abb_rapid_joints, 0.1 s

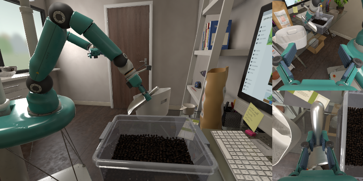R joints 23 16 113 101 -24 73, 507 -472 205, 46 -36 -81, -57 -82 5, 17. L joints 0 19 101 56 78 58, 445 39 408, -10 -96 -27, -99 13 -8, 96. Torso joints 535. Camera 73 -1009 427, 54 80 -26, 83 -56 -2
T_ROB_R: MoveAbsJ [23.0,15.9,113.2,101.4,-23.6,73.1], vmax, fine, tool0;
T_ROB_R: g_MoveTo 16.8;
T_ROB_L: MoveAbsJ [-0.1,19.3,101.5,55.6,77.7,58.5], vmax, fine, tool0;
T_ROB_L: g_MoveTo 96.0;
Set_torso [534.9];

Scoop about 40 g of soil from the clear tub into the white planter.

T_ROB_R: MoveAbsJ [24.5,9.6,116.9,86.8,-17.7,81.6], vmax, fine, tool0;
T_ROB_R: g_MoveTo 0.0;
T_ROB_L: MoveAbsJ [-0.1,19.2,101.6,55.6,77.6,58.4], vmax, fine, tool0;
